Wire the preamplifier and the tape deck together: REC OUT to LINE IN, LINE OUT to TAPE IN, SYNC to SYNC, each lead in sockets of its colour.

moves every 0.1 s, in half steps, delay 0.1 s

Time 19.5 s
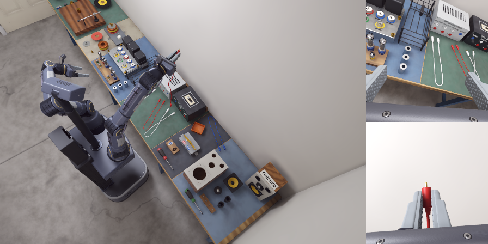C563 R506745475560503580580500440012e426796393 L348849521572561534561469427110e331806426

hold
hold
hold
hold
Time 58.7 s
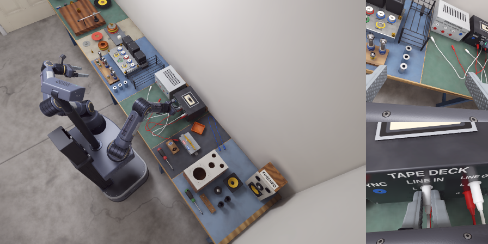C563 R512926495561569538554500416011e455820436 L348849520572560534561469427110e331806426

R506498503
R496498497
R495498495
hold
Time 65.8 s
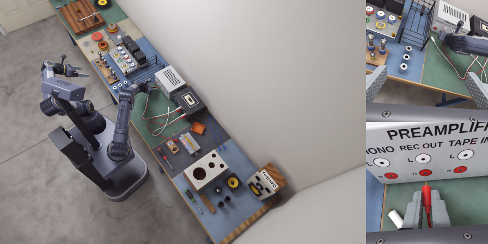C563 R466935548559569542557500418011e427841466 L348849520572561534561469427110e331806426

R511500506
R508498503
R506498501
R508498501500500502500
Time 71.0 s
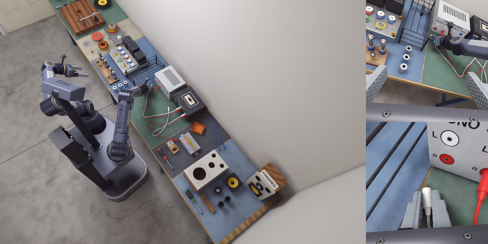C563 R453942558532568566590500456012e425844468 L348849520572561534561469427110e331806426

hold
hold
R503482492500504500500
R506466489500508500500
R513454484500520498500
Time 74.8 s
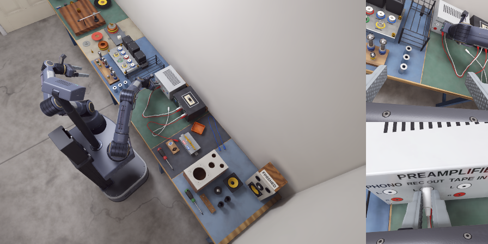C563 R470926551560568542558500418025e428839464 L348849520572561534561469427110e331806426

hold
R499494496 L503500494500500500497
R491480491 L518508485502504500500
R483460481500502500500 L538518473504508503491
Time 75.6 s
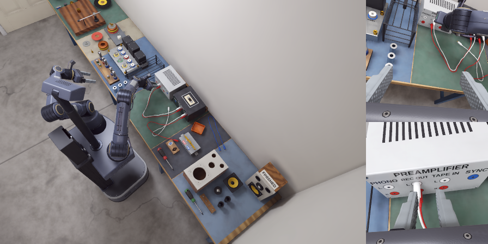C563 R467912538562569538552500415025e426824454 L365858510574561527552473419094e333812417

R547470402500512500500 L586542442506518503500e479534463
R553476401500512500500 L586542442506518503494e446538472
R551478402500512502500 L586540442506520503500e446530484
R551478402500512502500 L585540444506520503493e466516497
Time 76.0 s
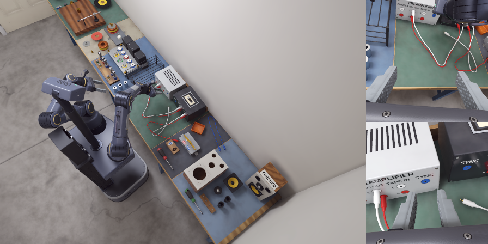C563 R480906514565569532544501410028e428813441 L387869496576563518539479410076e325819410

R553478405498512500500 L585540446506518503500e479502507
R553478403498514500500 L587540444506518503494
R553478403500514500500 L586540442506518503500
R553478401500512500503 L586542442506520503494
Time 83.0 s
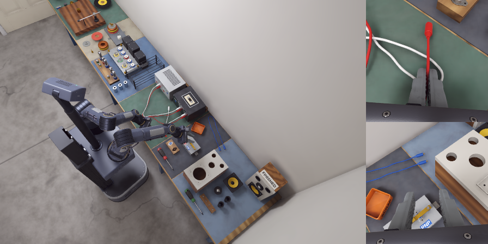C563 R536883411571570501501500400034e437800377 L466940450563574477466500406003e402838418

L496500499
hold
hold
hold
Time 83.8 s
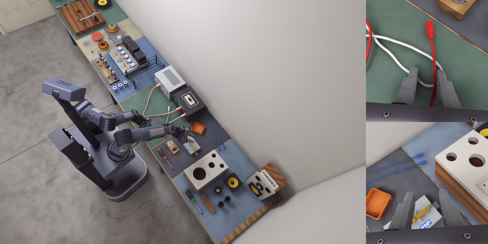C563 R536883411571570501501500400034e437800377 L466938449563574477466501406031e402837418

L528466488498502498500e491472517
L545472482499504496503
L545480482499504496500
L535486485499504496500
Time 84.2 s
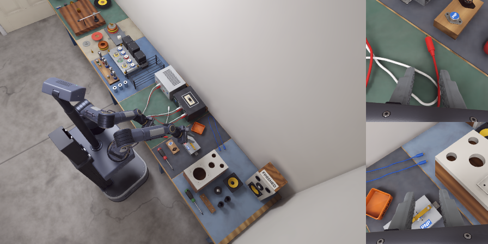C563 R536883411571570501501500400034e437800377 L474933446564573475464500407034e401833421

L515494492
hold
L498498500
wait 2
L503500496500494500500
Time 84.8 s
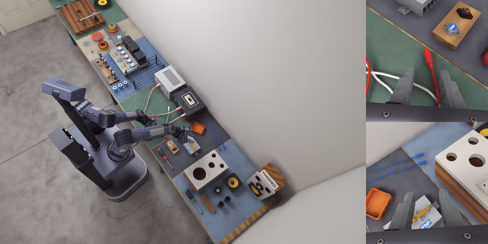C563 R536883411571570501501500400034e437800377 L477933445565572474463501407034e401834421

L509504493498484500496
L518506489498474498500
L522508485500468498494
L524508485500466498500
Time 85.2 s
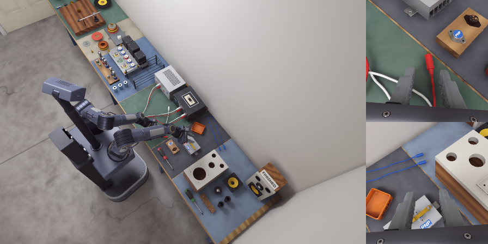C563 R536883411571570501501500400034e437800377 L481934443568571486479500402028e399836416

L524512487498468498497
L522522491500480500500
L519532493500494500500e517530494
L515530496e521520507
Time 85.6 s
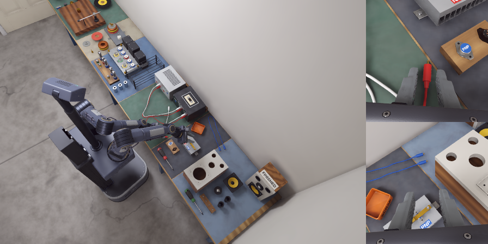C563 R536883411571570501501500400034e437800377 L487940441570571496495500400025e400841413

L508522499e520508515
L502512500e512502512
L498502500e503500505
Le500498500
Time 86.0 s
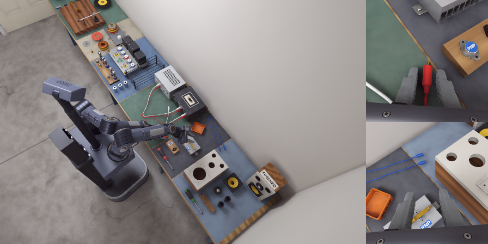C563 R536883411571570501501500400034e437800377 L488943440570571496495500400025e402842415

L496498499500500500475
hold
L498498500
hold
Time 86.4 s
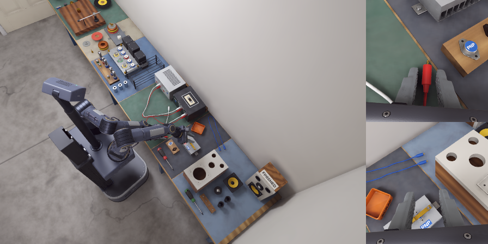C563 R536883411571570501501500400034e437800377 L488943440570571496495500400020e402842415

hold
hold
hold
hold
L497478506
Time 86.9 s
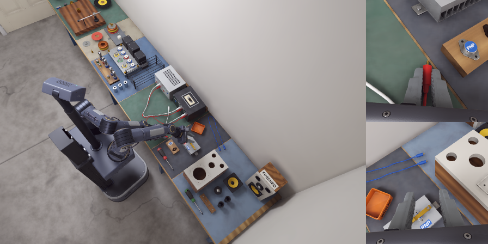C563 R536883411571570501501500400034e437800377 L488942440570571496494500400011e402842415

L494454511500496498500
L492432527500490500500
L488418541500486500500
L479420560500482500500e466430541
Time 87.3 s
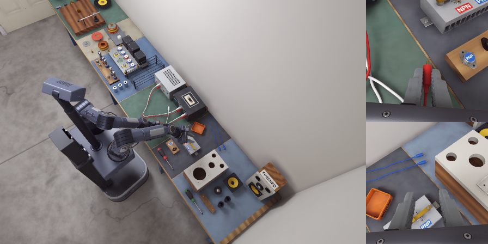C563 R536883411571570501501500400034e437799377 L486929446571571500501499400012e398829422

L467436572500480500500
L457460585500482500500
L452486594500482500500
L449498598502482500500
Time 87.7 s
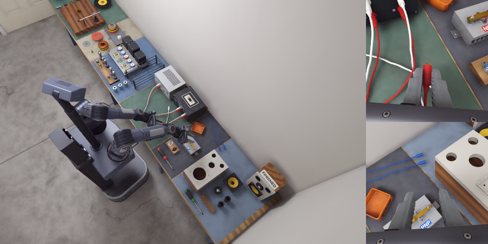C563 R536883411571570501501500400034e437800377 L477920467570571511517499401012e393821427

L447498597502480500500
L451498598500480500500e515498520
L459500601500482498500e524498532
L468500604500482498500e528500543
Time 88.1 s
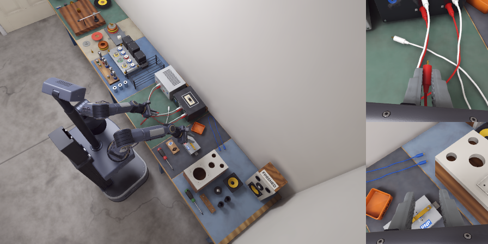C563 R536883411571570501501500400034e437800377 L467920489568571521530499405012e396821431

L476498606500482500500e531502551
L488498607500482500500e534502560
L496498609502480500500e533504566
L504500608502480500500
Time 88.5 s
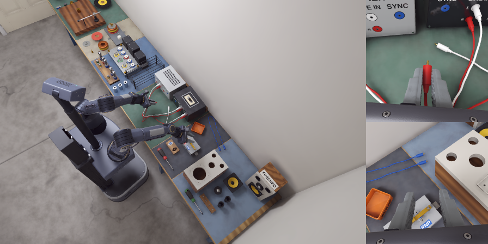C563 R536883411571570501501500400034e437800377 L465920510564571530542500409012e403821445

L511502605500482500500
L515514601500482500500
L519528588500482498500
L518544555500486498500
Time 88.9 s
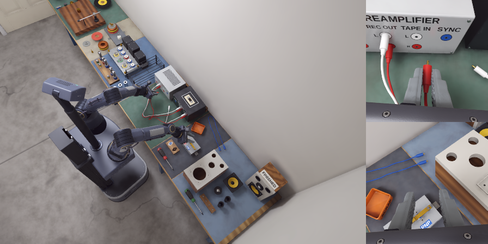C563 R536883411571570501501500400034e437800377 L469925533559571539556499417012e411826460

L515552524502492500500
L513550510
L507540505
L502522502
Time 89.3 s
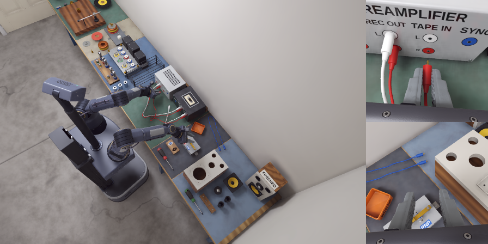C563 R536883411571570501501500400034e437800377 L472934536558571541558500418012e419838460

hold
hold
hold
L505496505
L511496510
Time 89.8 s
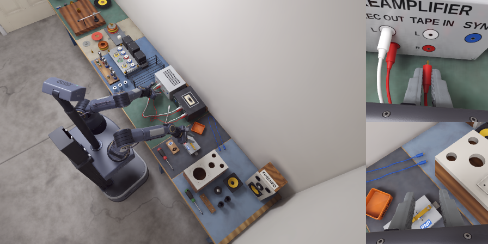C563 R536883411571570501501500400034e437800377 L472935536558571541558500418012e419838460

L511496510
L509498507
L507498505
L503500505e504506503
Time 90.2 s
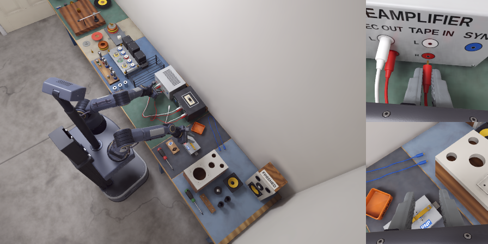C563 R536883411571570501501500400034e437800377 L475935538558571541557500418012e419838463

L505500505e507512497
L507498505e507514495
L509498507e507516495
L515496510e511520496
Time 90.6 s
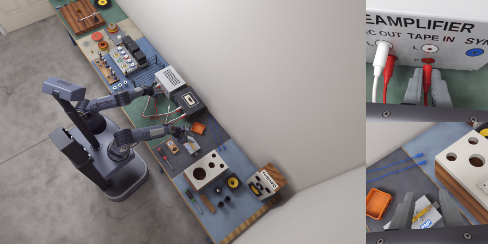C563 R536883411571570501501500400034e437800377 L477935539557571541558500418012e421841462

L518496513500500498500e513524496
L522496515e513526496
L522496515e511524496
L515496510e507516495
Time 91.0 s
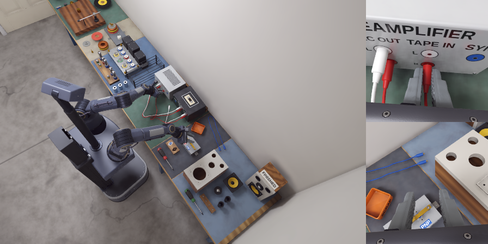C563 R536883411571570501501500400034e437800377 L478935540556572540558500418012e422843461

L503496505
L496496497
L494498497
hold
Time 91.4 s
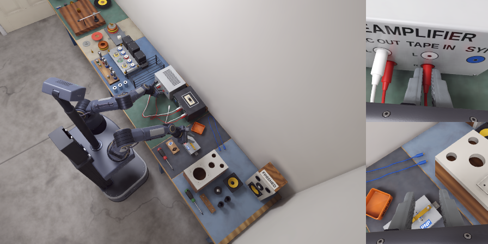C563 R536883411571570500501500400034e437800377 L478935540558571541558500418012e423845458

hold
hold
L494496497500500500513
hold
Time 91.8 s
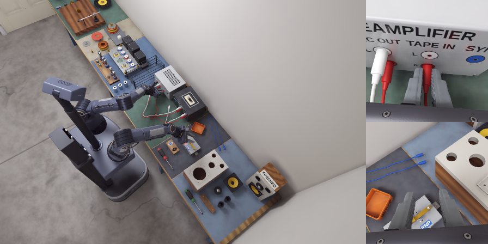C563 R536883411571570501501500400034e437800377 L478935540558571541558500419012e423845458

hold
hold
L496498499
L489486494
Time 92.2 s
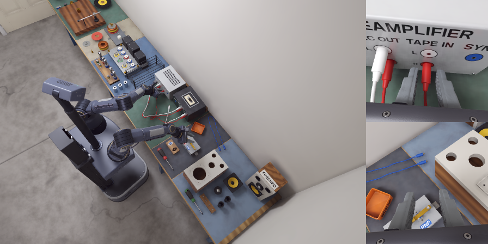C563 R536883411571570501501500400034e437800377 L477935539558571541558500418025e422845457

L482470485500498500505
L486466459500488498500
L496474435500480498503
L510486419500476498500
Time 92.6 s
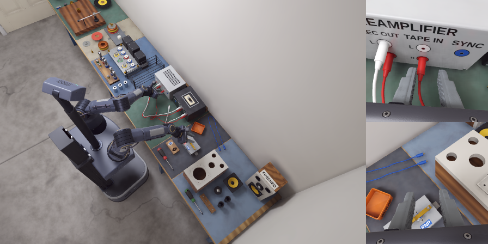C563 R536883411571570501501500400034e437800377 L476929529554570547566500425033e418838449

L523496414500476498504
L531500412502476498500
L533502412502474498503
L533504414500474500500
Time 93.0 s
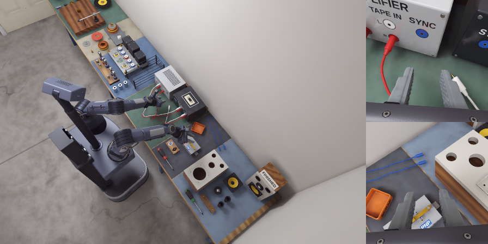C563 R536883411571570501501500400034e437800377 L483929509545569557579500439040e413833443

L530506422500476500500
L524512449500482498500
L518518474500488498500
L509512491
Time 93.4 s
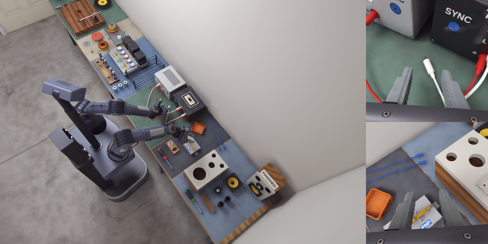C563 R536883411571570501501500400034e437800377 L489932499538568562586499449040e414836442

hold
hold
L502508510502500500497
L509520522502500500492
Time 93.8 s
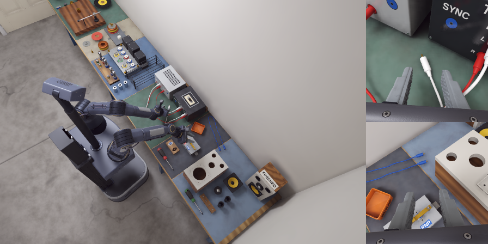C563 R536883411571570501501500400034e437800377 L490934501537568563586500449040e415838442

L512528530
L514530530
L511526524
L506520515
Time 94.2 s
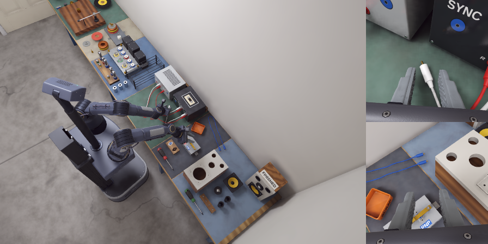C563 R536883411571570501501500400034e437800377 L492940506537568563586500449032e420844446

L503514509
L501514506e508510513
L499508504
hold
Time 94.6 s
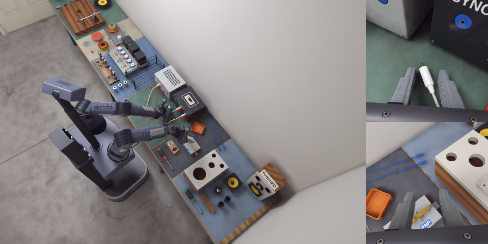C563 R536883411571570501501500400034e437799377 L493943508538568563586500449032e422846448

hold
L498498500500500500468
hold
hold
hold
